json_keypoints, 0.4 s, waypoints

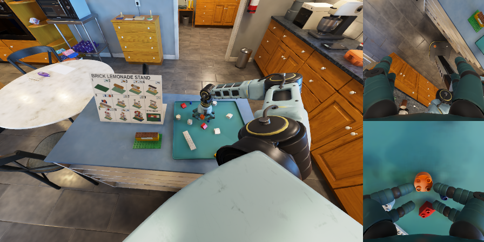R 392 -485 18, 0 0 -100, -73 -68 0, 29, tips 19 -23 109, 19 23 109, -19 23 110, -19 -23 109. L 355 353 565, 0 0 -100, 0 -100 0, 112, tips 19 66 131, 19 -66 131, -19 -66 131, -19 66 131. Base. Head -41 52. Camera 109 -50 646, 46 -40 -79, -66 -75 0
{"right": {"points": [392.2, -485.7, 138.2, 409.8, -468.5, 18.2, 373.6, -502.3, 18.3], "thumb": [18.5, -22.9, 108.9], "index": [18.6, 22.8, 108.7], "middle": [-18.6, 23.4, 109.6], "ring": [-18.6, -22.8, 108.7]}, "left": {"points": [355.1, 352.7, 684.8, 354.9, 286.9, 564.8, 354.9, 418.6, 564.8], "thumb": [18.6, 66.1, 131.1], "index": [18.6, -66.1, 131.0], "middle": [-18.6, -66.1, 131.0], "ring": [-18.6, 66.1, 131.1]}, "base": [0.0, 0.0, 0.000], "head": [-0.722, 0.915]}

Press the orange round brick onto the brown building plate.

{"right": {"points": [392.1, -484.3, 133.8, 410.1, -467.7, 13.8, 374.2, -501.1, 13.8], "thumb": [18.5, -24.1, 109.4], "index": [18.6, 22.2, 108.6], "middle": [-18.6, 23.4, 109.7], "ring": [-18.6, -22.2, 108.6]}, "left": {"points": [354.9, 353.7, 684.7, 354.7, 287.7, 564.8, 354.6, 419.4, 564.6]}, "base": [-0.1, 0.0, 0.000], "head": [-0.719, 0.915]}
